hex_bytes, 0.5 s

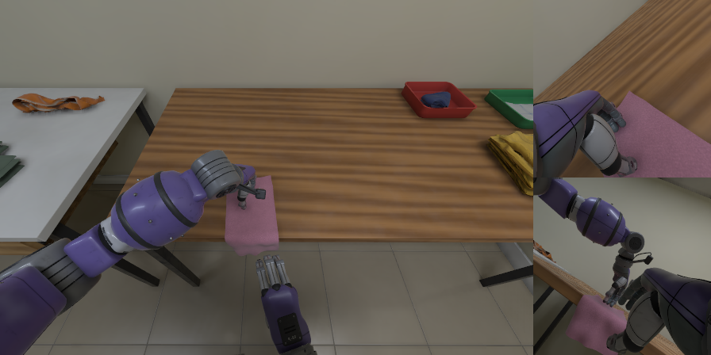R -3 489 110, -22 62 76, -17 -79 59, 50, tips 14 14 125, 21 79 126, 4 79 126, -13 80 122. L -55 489 320, -1 100 -6, -21 -6 -98, 50, tips 15 -15 124, 21 -80 126, 4 -80 126, -13 -80 121. Base. Head 0 52. Camera 506, 0 78 62, 100 0 0

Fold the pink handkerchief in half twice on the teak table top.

8008008008008008007A48008008008008008008008008008008008007F77867E97FB7E280F7548008008007F980C804800800800800800800800800800800800
